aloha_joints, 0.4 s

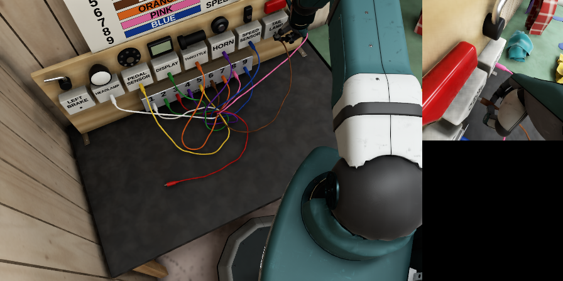R joints 71 74 69 21 74, 306 -602 173, 57 13 -81, -60 -61 -52, 1, tips 17 34 107, 19 54 109, 7 45 62. Torso joints 935. Base. Camera 188 181 990, 21 -39 -90, -92 -39 -4
[1.238, 1.286, 1.207, 0.371, 1.293, 0.01, 0.017, 0.034, 0.107, 0.019, 0.054, 0.109, 0.007, 0.045, 0.062, 0.935, 0.000, 0.000, 0.000]

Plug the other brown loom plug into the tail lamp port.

[1.236, 1.295, 1.191, 0.368, 1.287, 0.00, 0.019, 0.048, 0.099, 0.023, 0.038, 0.097, 0.007, 0.045, 0.063, 0.935, 0.000, 0.000, 0.000]
